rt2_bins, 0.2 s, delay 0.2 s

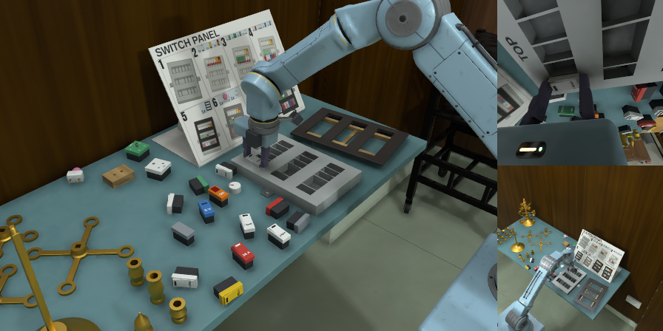R 650 69 865, 1 0 -100, -100 0 -1, 43. Camera 52 750 1475, 57 -60 -57, -73 -69 0

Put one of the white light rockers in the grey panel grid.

0 128 128 128 128 129 128 48
